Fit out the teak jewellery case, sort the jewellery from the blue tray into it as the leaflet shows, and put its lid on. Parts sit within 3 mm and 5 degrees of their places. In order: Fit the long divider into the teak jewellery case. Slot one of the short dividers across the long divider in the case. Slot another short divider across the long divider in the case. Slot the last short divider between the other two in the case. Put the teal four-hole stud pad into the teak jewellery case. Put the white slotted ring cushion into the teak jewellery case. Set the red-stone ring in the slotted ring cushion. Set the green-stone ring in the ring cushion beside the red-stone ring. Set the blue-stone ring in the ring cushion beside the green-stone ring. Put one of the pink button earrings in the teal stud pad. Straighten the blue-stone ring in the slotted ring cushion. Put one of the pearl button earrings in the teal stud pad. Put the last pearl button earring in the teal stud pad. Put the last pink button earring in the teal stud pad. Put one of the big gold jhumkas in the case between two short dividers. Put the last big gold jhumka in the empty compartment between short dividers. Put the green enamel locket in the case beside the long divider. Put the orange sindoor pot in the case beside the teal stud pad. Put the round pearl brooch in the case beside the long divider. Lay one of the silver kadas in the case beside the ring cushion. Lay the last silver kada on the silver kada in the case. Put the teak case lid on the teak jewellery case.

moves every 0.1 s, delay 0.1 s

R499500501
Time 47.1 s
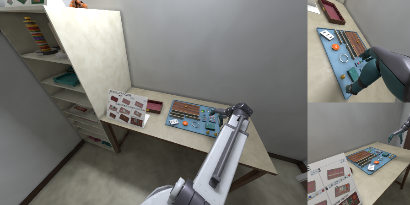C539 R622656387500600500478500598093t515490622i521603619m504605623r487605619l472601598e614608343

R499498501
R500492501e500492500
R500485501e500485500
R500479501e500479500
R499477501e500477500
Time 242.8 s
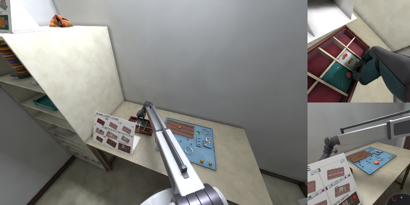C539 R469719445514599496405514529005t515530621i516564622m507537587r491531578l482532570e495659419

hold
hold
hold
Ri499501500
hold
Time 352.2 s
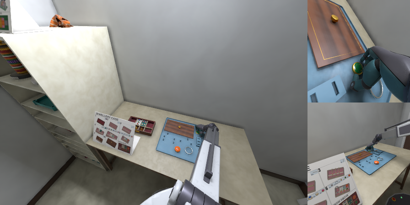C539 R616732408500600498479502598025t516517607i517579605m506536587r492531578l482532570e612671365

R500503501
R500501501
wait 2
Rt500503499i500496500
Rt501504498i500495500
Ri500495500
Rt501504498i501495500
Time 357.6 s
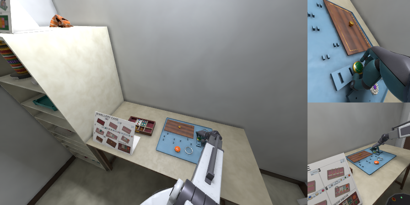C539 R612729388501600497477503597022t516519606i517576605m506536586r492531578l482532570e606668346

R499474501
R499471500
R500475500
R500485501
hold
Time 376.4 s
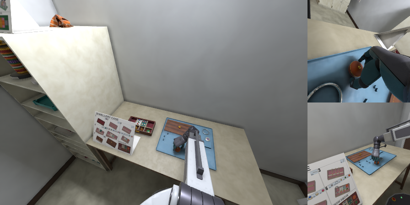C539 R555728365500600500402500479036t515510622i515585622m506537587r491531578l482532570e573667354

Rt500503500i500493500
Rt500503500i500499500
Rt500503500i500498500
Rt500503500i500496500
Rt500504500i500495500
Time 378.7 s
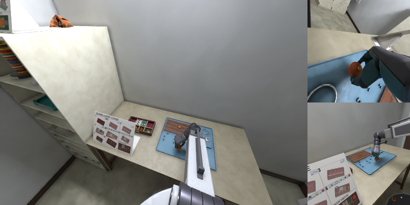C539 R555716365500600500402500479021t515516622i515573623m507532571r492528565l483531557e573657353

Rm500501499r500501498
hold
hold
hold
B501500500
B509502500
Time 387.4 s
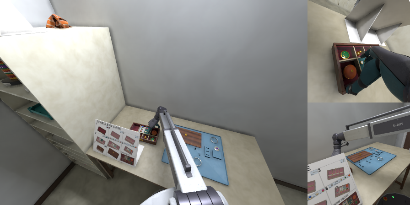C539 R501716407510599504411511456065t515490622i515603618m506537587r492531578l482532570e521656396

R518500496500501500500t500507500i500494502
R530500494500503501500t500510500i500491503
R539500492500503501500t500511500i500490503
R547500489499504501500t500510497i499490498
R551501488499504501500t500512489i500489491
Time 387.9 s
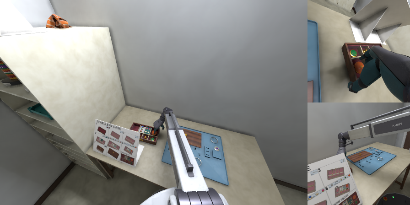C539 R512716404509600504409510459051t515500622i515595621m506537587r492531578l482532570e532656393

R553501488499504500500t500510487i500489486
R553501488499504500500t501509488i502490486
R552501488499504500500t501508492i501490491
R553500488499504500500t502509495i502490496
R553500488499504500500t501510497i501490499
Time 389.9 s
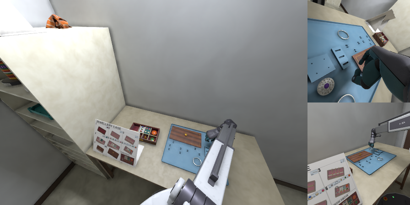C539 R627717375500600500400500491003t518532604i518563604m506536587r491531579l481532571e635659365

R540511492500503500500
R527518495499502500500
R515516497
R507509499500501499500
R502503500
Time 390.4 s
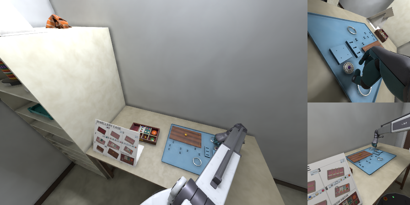C539 R644723371499600500400499495003t518532604i518563605m506536587r492532578l481532571e652665361

hold
R499500501
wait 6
R498500501
hold
hold
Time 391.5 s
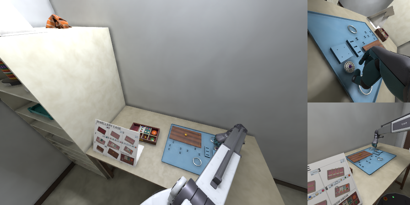C539 R644724371500600500400500495003t518532604i518563605m506536587r492532578l481532571e653666361

hold
R498503497
R497506494
R496511493
R497514494
R498515497
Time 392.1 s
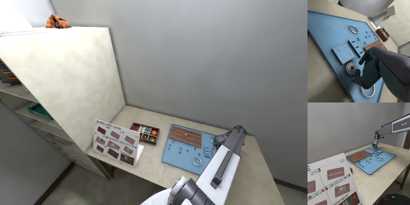C539 R643726369500600500400500495003t518532604i518563605m506536587r492532578l481532571e652668359

R499513499
R499509500
R499506501
hold
hold
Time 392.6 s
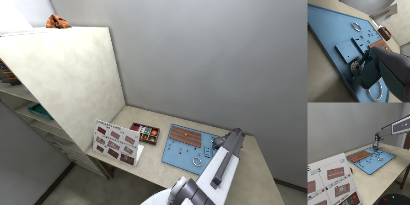C539 R642733367500600500400500495003t518532604i518563604m506536587r492532578l481532571e651674358

hold
Rt500501500i500499500
Rt500505500i500496500
hold
Rt500504500i501496500
Rt500498500i501496500
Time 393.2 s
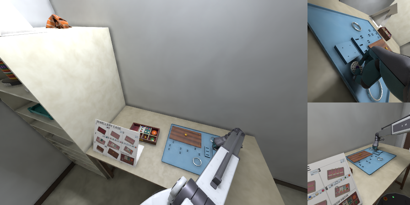C539 R642733368500600500400500495000t518534604i518562604m506536587r492532578l481532571e652674358

Ri501496499
Ri500496499
Ri500496499
Rt500501500i500499500
Rt500504499i500498499m500499498r500499497l501500498
R500501501i501497498m501498496r500499496l502499496
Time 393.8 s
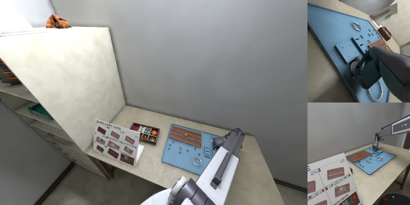C539 R642733368500600500400500495000t517533604i519555603m506536587r492532578l481532571e651674358

Rt501505499i501496498m501498496r500499496
Rm500498496r500499496l502499496
Rt500503498m500498496r500499496l502499496
R499501500m500498496r500499496
Rm500499496r500499496l501500497
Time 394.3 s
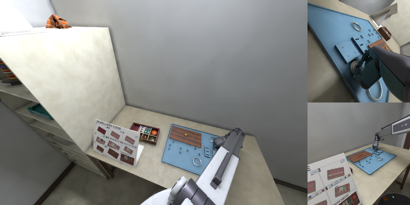C539 R643733368500600500400500495000t518536604i520556604m506534581r492530573l483530565e652674358

Rm500499496r500499496l501500498
R499499501
R499497500m500500497r500499496l500500498
R499492500
R498481500m500500497l500501499
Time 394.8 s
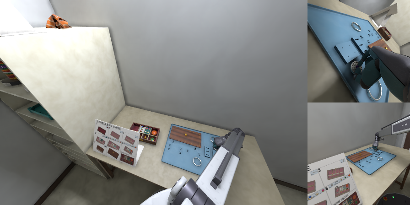C539 R642732368500600500400500495000t518536604i520557604m507532576r492529569l483530561e652673358

R495471501
R483466504500499500500m500500498r499501498l501501499
R469467507
R456479509500498500500
R447493510
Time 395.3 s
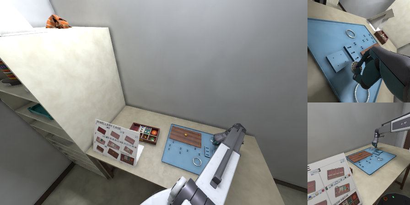C539 R636718369500600500400500494000t518536604i520557604m507532573r492529566l483531559e644660359

R444499511500498501500
R444500511
R444501511500498501500
R444500511500498501500
R444500511500498502500
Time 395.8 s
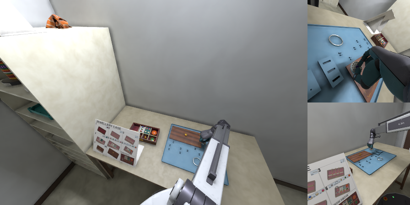C539 R610716374500600500400500491000t518536604i520557604m507532573r492529566l483531558e618658362

R444500511500498502500
R444501512500498501500
R444501512500498501500
R444500511
R444500511500498501500
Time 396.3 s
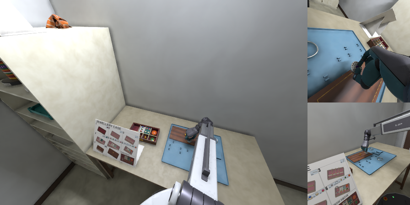C539 R580716379499600500401499487000t518536604i520557604m507532573r492529566l483531558e593658367

R444501511
R444501511500498502500
R444501511
R444500512500498502500
R444500512
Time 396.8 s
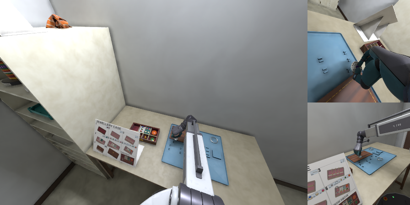C539 R550715385498600499401498484000t518536604i520557604m507532573r492529566l483531558e568658372

R444500512501498501500
R444501511501498501500
R445501511500498502500
R445500511
R445500512500499501500
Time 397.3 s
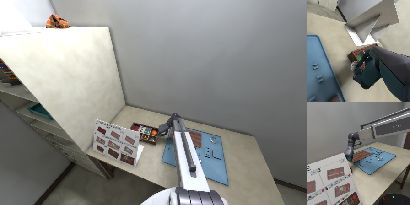C539 R517715391498600499402497480000t518536604i520557604m507532573r492529566l483531558e543658378

R444500512500498501500
R444500512501498502500
R444500511501498502500
R445501511500498502500
R445501512
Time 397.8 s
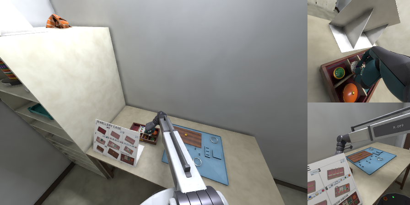C539 R491715396497600499403497477000t518536604i520557604m507532573r492529566l483531558e518659384

R444500512500499501500
R444500512500498501500
R446501511500498502500
R455505510
R466509508501499501500
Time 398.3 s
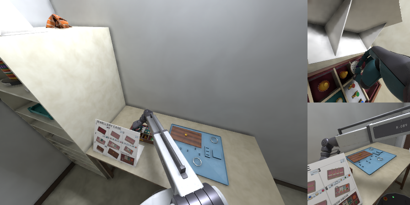C539 R458716402496600498404496473000t518536604i520557604m507532573r492529566l483531558e493660392

R480510505
R491508503
R497504502500500501500
hold
hold
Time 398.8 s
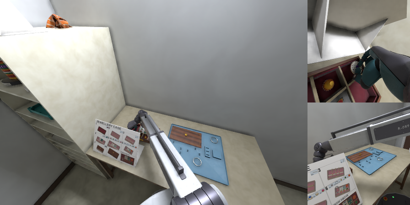C539 R448720405495600499404495472000t518536604i520557604m507532573r492529566l483531558e484663395

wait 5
Ri501494496r500500498
R502500500
hold
hold
hold
R501502501
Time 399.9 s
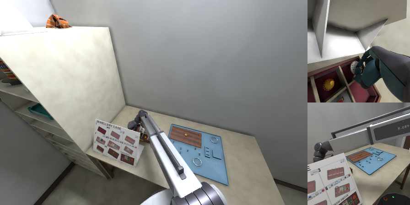C539 R448720405495600499404495472000t518536604i520557604m507532573r492529566l483531558e484664394

R502506502
R502510501
R502513501
R501513501
R501511501
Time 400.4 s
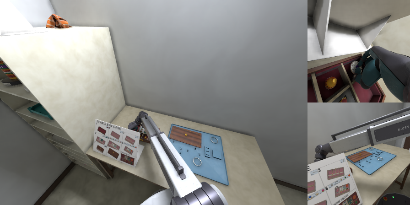C539 R449725405495600498404495472000t518536604i520557604m507532573r492529566l483531558e485667395

R501508500
R501505500
hold
Rt499501499
hold
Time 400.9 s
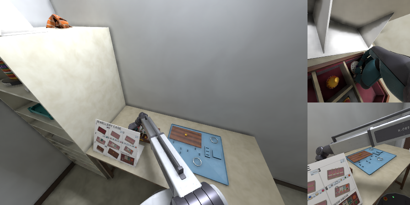C539 R449727405495600499404495472000t518537604i520557604m507532573r492529566l483531558e484670395

hold
R501500501i500497498r500500499
R501498502t500500499i500500501r500500501l501500500
Rt500499500i500501501r499500500l499500500
Ri500501500r500500499l499500500
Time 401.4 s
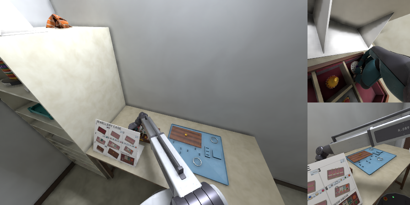C539 R449727405495600499404495472000t518536604i519557604m507532573r492529566l483531558e485670395

Rt500498500i500502500r500500499l501500500
Rt500497501i500502500l501500500
Rt500495501i500503501
Rt500494501
hold
Rt499495501i500501500
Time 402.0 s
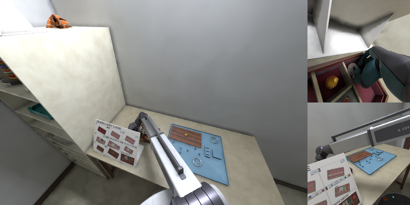C539 R448727405495600499404495472000t519534604i520560605m507532573r492529566l483531558e485669395

Rt499495501
hold
Rt498495502
hold
R502500501
R502498501
R501492502t498496501
R501483501t498498500
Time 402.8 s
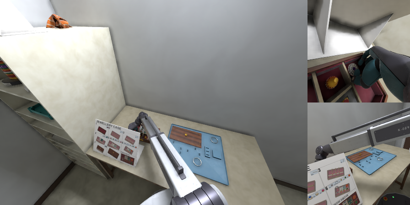C539 R449726405495600499404495472002t518529605i520561605m507532573r492529566l483531558e485669395

R501478500t499503499i499501500m500501505r500500503l500500502
R500479500t500505499m500502508l500500508
R500485501t501505499i499501499m500502510r499502509l500500506
R501493501m500501504l500501509
Rm500501503r499502506
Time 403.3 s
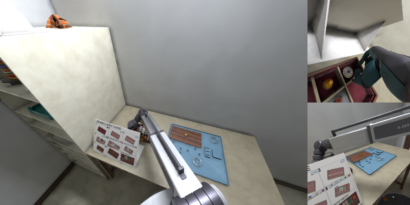C539 R449716405495600499404495472000t517533604i519562605m507534581r492530572l482531564e485661395

Rm500501503l500502505
Rr500500502l500501502
Rt500499501i500501502r500500501
Rt500492508i498510510l500500501
Rt501481515i497525516m500501501
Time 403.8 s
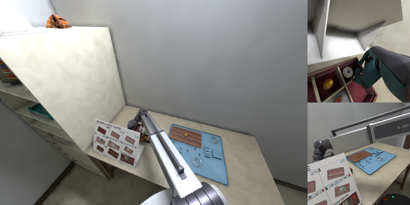C539 R449716405495600499404495472000t518534604i518563605m507535584r491531578l482532569e485661395

Rt500467517i497534513m500501502
Rt499467511i499529505l500501501
Rt499476504
Rt499486500i500508498
Rt497494500i500504499
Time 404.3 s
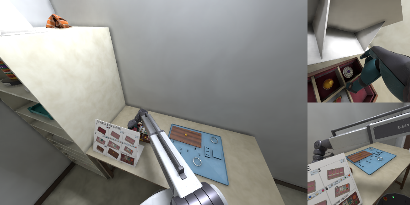C539 R449716405495600499404495472059t518495622i515600620m507536586r491531578l481532570e485661395

hold
R504496499t498504499i500496501
R509491497t500509499i500492502
R520490492500501500500t500505500i500496501
R532493487t500504501i500497501m500500499r500500498l501500499
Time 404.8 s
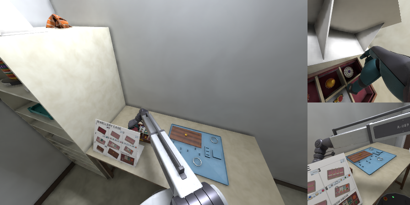C539 R451714404495600499404495472055t515497622i515598620m507536586r491531578l481533570e486659394

R542496482t500501500i500505499m499500500r500500501l501500501
R549498480500500499500t500504500i500502500r500500501
R552499478i500498500m500500501r500500501
R552500478499501499500i500496501
R553501478
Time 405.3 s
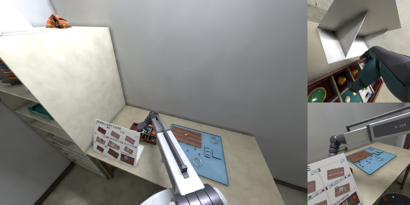C539 R472712394495600500404495473053t515500622i515599620m506536586r491531579l482532571e506656383

R553501478t500501500
R553501478500500498500i500501500
R552500478i500501500
R552500479i500499500
R553501479499501498500i500497501
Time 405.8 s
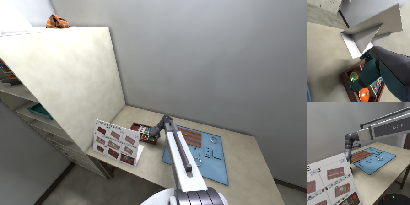C539 R503712381496600500403496474050t515501622i515597620m506536587r491531579l482532571e529655369

R553501479t500501500i500499500r500500499
R553500478t500506500i500495501m500499497r500499497l501500498
R553501478500500498500t500500499i500501500m500501500r500500499l500500501
R552501479t500499500i500498501l500500501
R553501478t500502500i500498500m500500501r500500499l500500501
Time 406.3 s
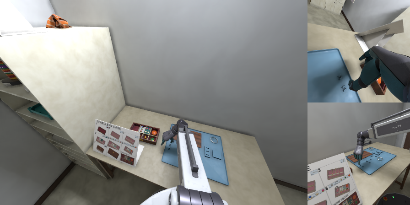C539 R531712368497600500403497476046t515504622i515594621m507536586r492531578l482532570e551655357

R553501478499501498500t500498500i500501500m500500501r499500500
R553501478i499500500
R553500479i500501500
R553500479499500498500
R553500479r501500500
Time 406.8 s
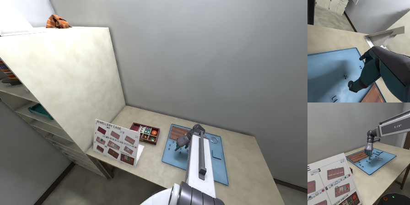C539 R559712356498600500403498477048t515502622i515593621m506536587r491531578l481532570e573654346

R552501479499500498500
R552502479499501498500
R547507481
R535515486
R523517492
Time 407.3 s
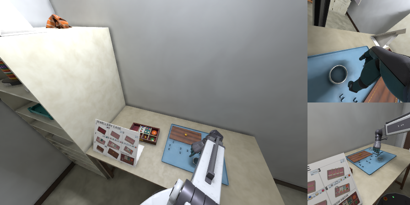C539 R583713345499600501402499478049t515501622i515593621m506536587r492532578l482532570e595655337

R513513496
R506507499
R502503500500500499500
hold
hold
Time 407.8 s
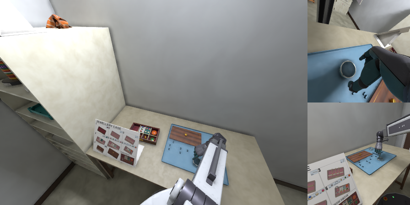C539 R590719342500600500402500478049t515501622i515593621m506536587r492532578l482532570e600660335

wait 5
R499500501
hold
R499500501
hold
hold
R499504497
R499508494
R499514494
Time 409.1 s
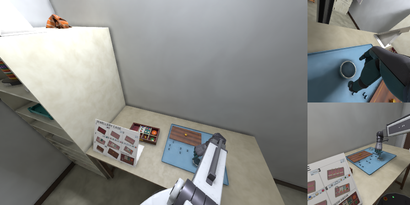C539 R589720342500600500402500478049t515501622i515593621m506536587r492532578l482532570e600660335

R499518495
R499517497
R500514500
R500511501
R500506501
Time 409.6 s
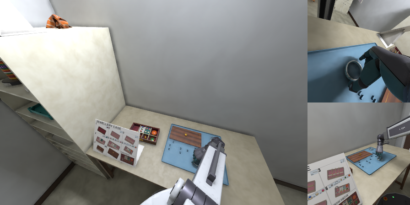C539 R589727339500600500402500478049t515501622i515593621m506536587r492532578l482532570e600667333

R500503501
hold
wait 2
Rt500503500i500497501
Rt500505500i500495501
hold
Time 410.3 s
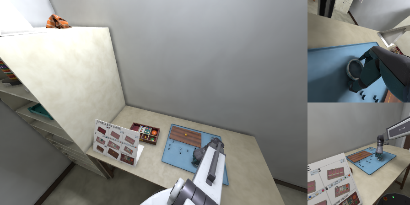C539 R589730339500600500402500478048t515502622i515593622m506536587r492532578l482532570e600669333

Rt500504500i500495501
Ri500495501
Rt500502500i499500500
Rt500501500i500498500
Rt500506500i500494500m500499498r500499497l501500499
Rt500510500i501488501m500498496r500499496l501499496
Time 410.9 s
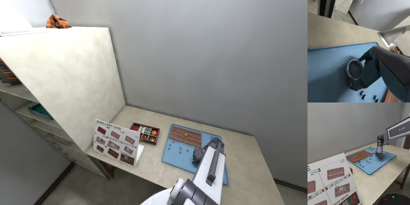C539 R589730339500600500402500478041t515506622i515588622m507536587r492532578l482532570e600669333

Rt500511500i501488501m500498496r500499496l502499496
Rt501515499i501485501m500498496r500499496l502499496
Rm500498496r500499496l502500496
Rm500498496r500499496l501499496
Rm500499496r500499496l501499496
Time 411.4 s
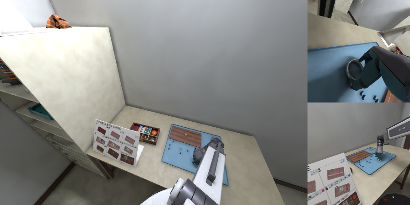C539 R589730339500600500402500478037t515507622i516584623m507533581r492530573l484531564e600668333

Rm500499496r500499496l500499496
R500498501m500499496r500499496
R500495501m500499496r500499496
R499486500m500499496r500499496l500501498
R498475501
